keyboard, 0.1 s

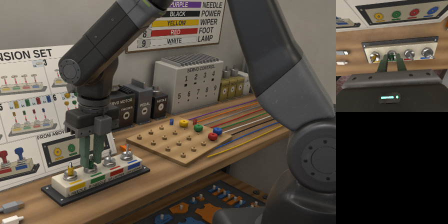R -124 429 812, 0 100 0, 68 0 73, 23. Base. Camera 492, 4 34 94, 99 -11 0

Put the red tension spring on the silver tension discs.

> r3
